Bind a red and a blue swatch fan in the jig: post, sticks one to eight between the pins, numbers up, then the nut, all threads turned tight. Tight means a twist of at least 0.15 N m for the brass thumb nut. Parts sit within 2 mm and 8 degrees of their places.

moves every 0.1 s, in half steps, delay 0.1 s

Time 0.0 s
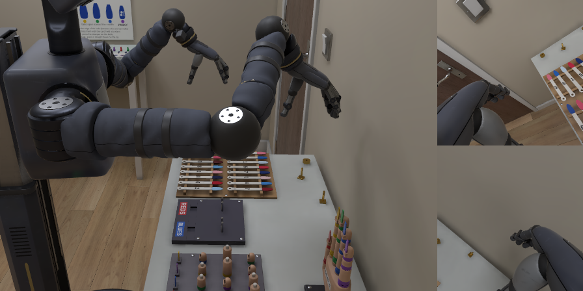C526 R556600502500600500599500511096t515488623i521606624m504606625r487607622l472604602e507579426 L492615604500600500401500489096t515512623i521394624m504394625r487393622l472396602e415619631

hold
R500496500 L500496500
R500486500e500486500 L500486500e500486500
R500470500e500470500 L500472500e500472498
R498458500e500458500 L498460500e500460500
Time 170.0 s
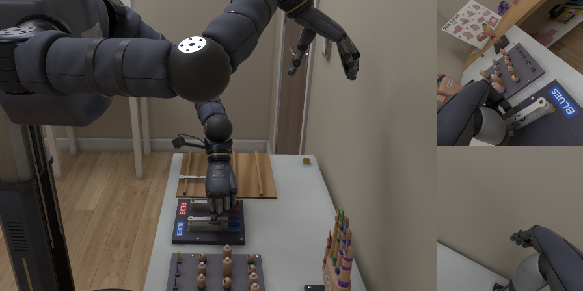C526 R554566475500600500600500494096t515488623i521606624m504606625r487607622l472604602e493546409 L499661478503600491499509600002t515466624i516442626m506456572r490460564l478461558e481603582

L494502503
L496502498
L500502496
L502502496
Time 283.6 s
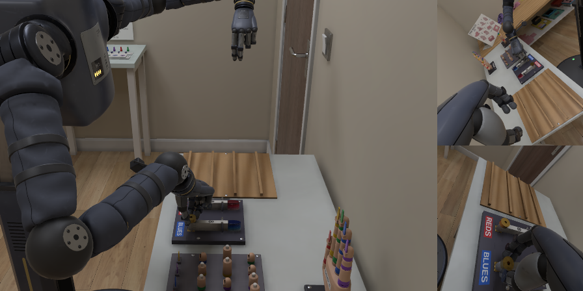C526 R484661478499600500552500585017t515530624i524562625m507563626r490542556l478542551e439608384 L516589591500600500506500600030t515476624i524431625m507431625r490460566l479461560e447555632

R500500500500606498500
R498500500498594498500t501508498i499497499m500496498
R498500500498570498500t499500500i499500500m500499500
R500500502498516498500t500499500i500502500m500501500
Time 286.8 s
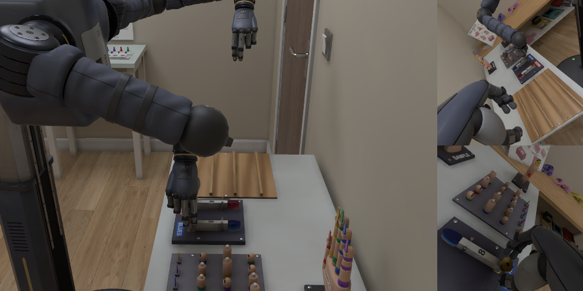C526 R484661478500600500496500400028t515525625i524568625m507569626r490540566l479539559e494582434 L517589591500600500506500600030t515476624i524431625m507431625r490460566l479461560e447555632

Rt500506500i500495500m500494500
Rt500502499i499498499m500499499
Rt500507498i499496499m499497498r500501499l500500499
Rt501512496i499495498m499494497r500500497l501500497
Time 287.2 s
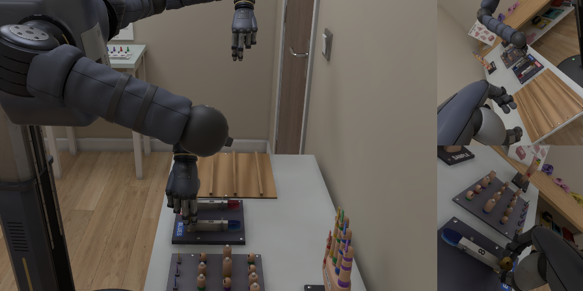C526 R484661478500600500496500400020t515529625i524563625m507564626r490540565l479539559e494582434 L516589591500600500506500600030t515476624i524431625m507431625r490460566l479461560e447555632

R500500500500510500500
R500500500500548500500t500509497r500500497
R500500500500586500500r500500497l501500497
R502500500502602502500t501508498
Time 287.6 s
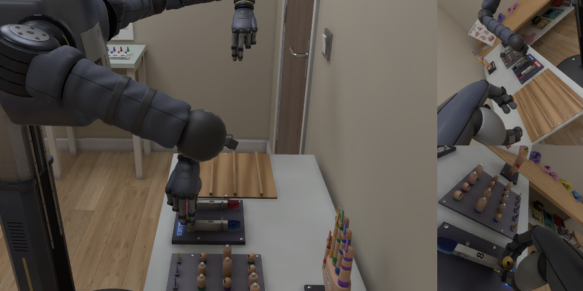C526 R484661478500600500471500404017t515531624i524562625m506563625r490540562l479539557e493584433 L516589591500600500506500600030t515476624i524431625m507431625r490460566l479461560e447555632

R502500500502606500500t502510498i499495499r500500497e481522454
R500500498500606500500t502512497i499494499m500493498r500501497l500500498
R500500498500604500500t502513496
R500500498500604500500r500501498l500501498
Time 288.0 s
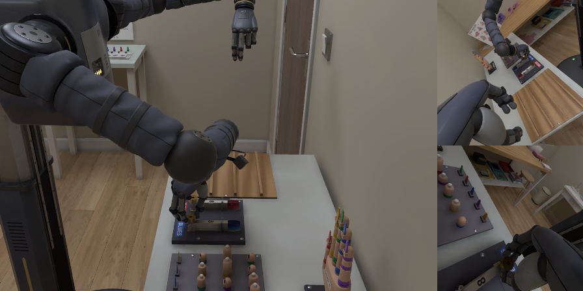C526 R484661478500600500411500455017t514531624i524562625m506563625r491540559l479539553e488589423 L517589591500600500506500600030t515476624i524431625m507431625r490460566l479461560e447555632

R500500500500604500500i499494498m500493497e464514425
R500500500502604500500i498493498r499501499l500501499
R500500498502604500500
R500500498500604500500
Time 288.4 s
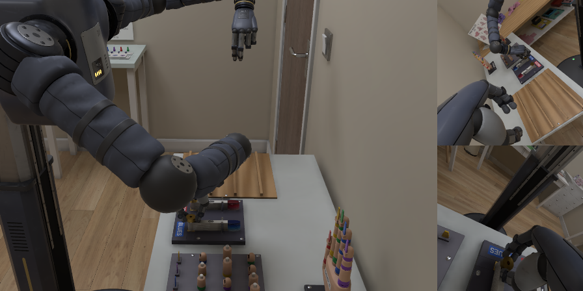C526 R484661478500600500406500533016t514531624i524562625m506563625r490541557l479540552e480593407 L517589591500600500506500600030t515476624i524431625m507431625r490460566l479461560e447555632

R500500498500604500500t503513497r500501499l500501499e439502422
R500500498500604498500
R500502500500604498500
R498502500500602500500e422520450
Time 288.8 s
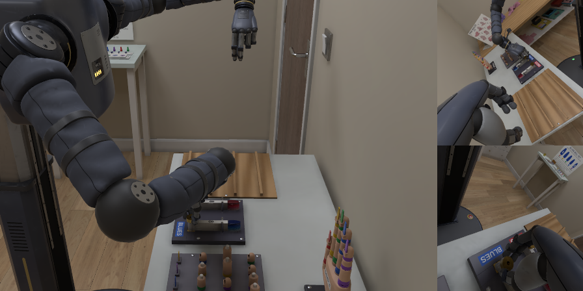C526 R484661478500600499458500591016t515531624i524562625m506563625r490542556l478541551e467594390 L516589591500600500506500600030t515476624i524431625m507431625r490460566l479461560e447555632

R498500500500598500500e402550470
R498500500500598500500
R498502500500598500500e408556502
R500502502500598498500
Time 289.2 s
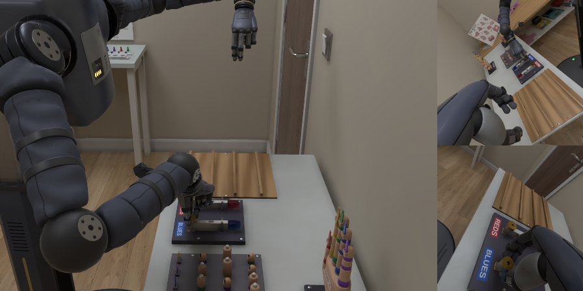C526 R484661478499600500532500595016t515531624i524562625m506563625r490542556l478541551e448602383 L516589590500600500506500600030t515476624i524431625m507431625r490460566l479461560e447555632

R500502502498602498500
R500502500498606500500
R500502500500606500500t501511497i499494498m500495498r500501500l500501500
R500500500498586500500t500505499i500497499m500498499
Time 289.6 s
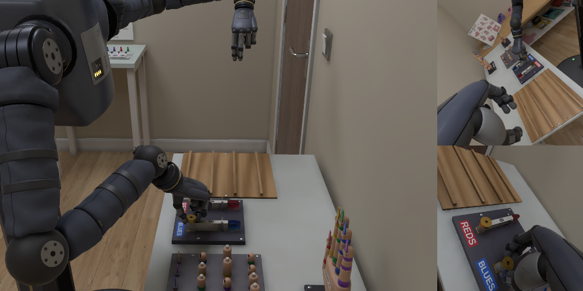C526 R484661478500600501589500545016t515531624i524562625m506563625r490542556l478541551e428618392 L516589591500600500506500600030t515476624i524431625m507431625r490460566l479461560e447555632

R498500502498558500500t500499500i500501500m500501500r500499500l500499500
R500502502498496498500t500498500i500502500m500502500r500499500l500499500
R500500502498430500500t501497500i499504500m500503500e550456426
R500498498498396500500t501496500i500504500m500504500
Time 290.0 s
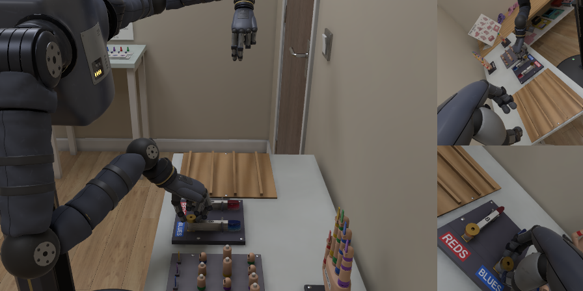C526 R484661479500600500596500528021t515529625i524564625m506565625r490542556l478541551e420625403 L516589591500600500506500600030t515476624i524431625m507431625r490460566l479461560e447555632

R500498498500390500500i500504500
R500498498502392502500m500501500
R500498500500396502500r500498503l501498502
R500498500500400502500r500499506l501499505
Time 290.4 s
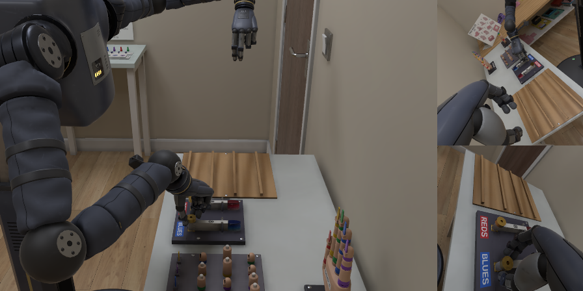C526 R484661478500600499546500589028t515526625i524568625m506568625r490542556l478541551e438609385 L516589590500600500506500600030t515476624i524431625m507431625r490460566l479461560e447555632

R502498500502400502500m500501500r500499505
R502498500502398502500l500500503
R500498500502394502500r500500502l500500502
R500498502502390502500r500500502
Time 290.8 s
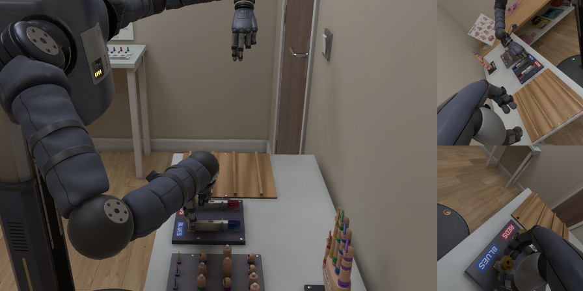C526 R484661478501600499472501596028t515525625i524568625m506568625r490540562l478539556e457598385 L517589590500600500506500600030t515476624i524431625m507431625r490460566l479461560e447555632

R500498502500388502500r500500502l500500502
R500498502500388502500r500500502
R500498502500388502500r500500502l501500502
R498498500500388500500r500500502
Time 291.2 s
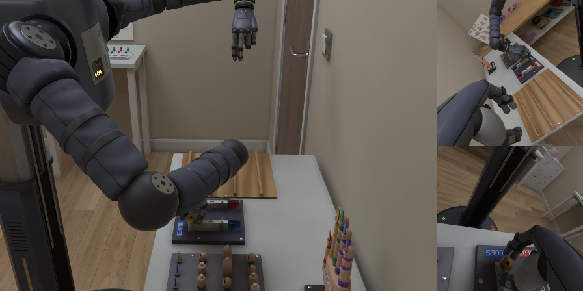C526 R485661478500600500410500544028t515525625i524568625m506569625r490540564l478539558e473596400 L517589591500600500506500600030t515476624i524431625m507431625r490460566l479461560e447555632

R498498500500388500500
R500498500498390500500
R500498502498390500500e549462577
R500500502498388500500e548450573
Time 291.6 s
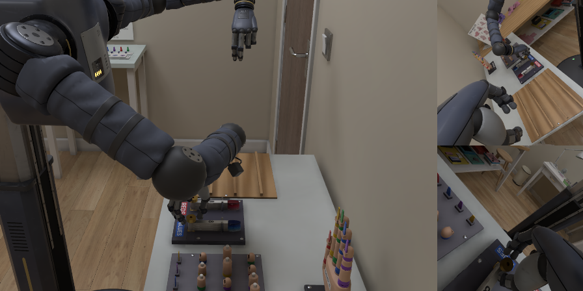C526 R484661478500600501407501463028t515525625i524568625m506569625r490540566l479539559e484594417 L516589591500600500506500600030t515476624i524431625m507431625r490460566l479461560e447555632

R500500500498390500500
R498500500498392500500
R498502500500392500500
R500502498500412500500e515470531
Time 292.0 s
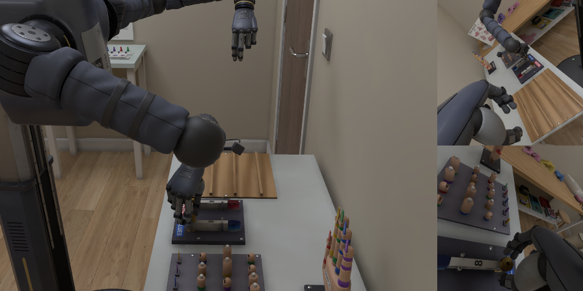C526 R484661478500600500466500406028t515525625i524568625m506569625r490540566l479539559e492586430 L517589591500600500506500600030t515476624i524431625m507431625r490460566l479461560e447555632

R500500498498456500500
hold
hold
hold
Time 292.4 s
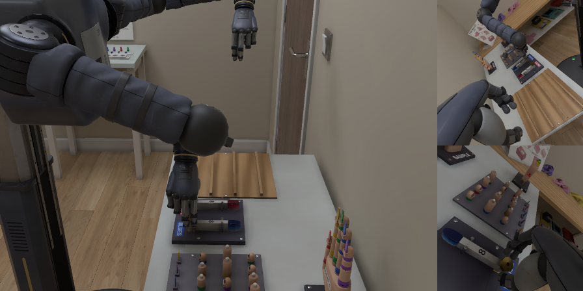C526 R484661478500600500496500400028t515525625i524568625m506569625r490540566l479539559e494582434 L517589591500600500506500600030t515476624i524431625m507431625r490460566l479461560e447555632

Rt500506500i500495500m500495500
hold
Rt500506500i500495500m500495500
Rt500501500
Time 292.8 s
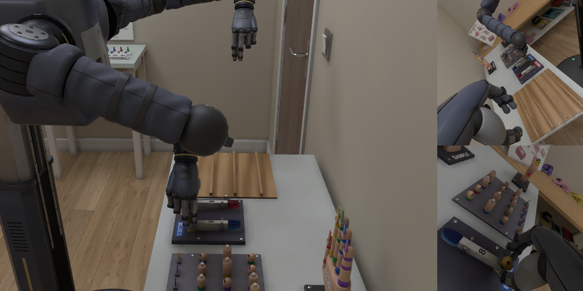C526 R484661478500600500495500400020t515529625i524565626m506565625r490540566l479539559e494582434 L516589591500600500506500600030t515476624i524431625m507431625r490460566l479461560e447555632

R500500500t500506498i499497499m500498499r500500499
Rt501511496i499495498m500496498r500500497l500500498
Rt501515495i499494498m500495498
Rm500495498r500500497l501500497
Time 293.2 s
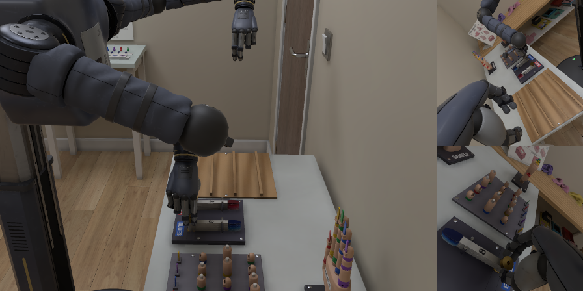C526 R484661478500600500495500400018t515531624i524564625m506563625r490540564l479539558e494582434 L516589591500600500506500600030t515476624i524431625m507431625r490460566l479461560e447555632

R500500500502520500500i499492498m500494498r500500497
R500500500502562500500l501500498
R500500500500592500500r500500497l500500498
R500500500500602502500l500500498
